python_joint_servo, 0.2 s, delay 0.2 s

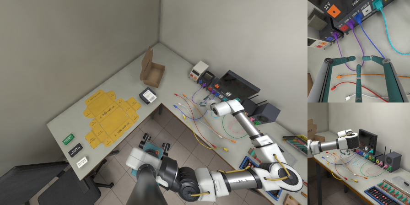R joints 125 60 -121 104 -98 51 32, 670 -246 68, 52 12 -84, -81 -23 -53, 25, tips 0 -19 200, 16 9 199, -16 9 199. Torso joints 232. Base. Camera 164 15 929, 34 16 -93, 42 -91 -1
arm.servo_j([2.177, 1.044, -2.113, 1.813, -1.708, 0.892, 0.557])
arm.gripper.move(0.025)
arm.move_thumb(0.000, -0.019, 0.200)
arm.move_index(0.016, 0.009, 0.199)
arm.move_middle(-0.016, 0.009, 0.199)
torso.move(0.232)
base.move(0.000, 0.000, 0.000)

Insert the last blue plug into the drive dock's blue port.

arm.servo_j([2.106, 1.109, -2.071, 1.840, -1.463, 0.820, 0.064])
arm.move_thumb(0.000, -0.020, 0.200)
arm.move_index(0.016, 0.010, 0.199)
